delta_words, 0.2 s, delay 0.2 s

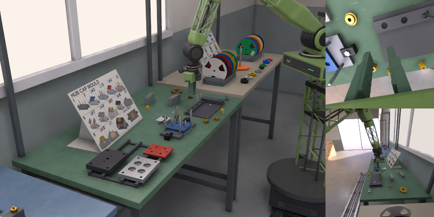R 147 672 1867, -1 100 0, 49 1 87, 26. Base. Camera 788, -1 37 93, 100 2 0

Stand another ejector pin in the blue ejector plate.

R right 30 down 7 away 91 tipaway 0 B500500500
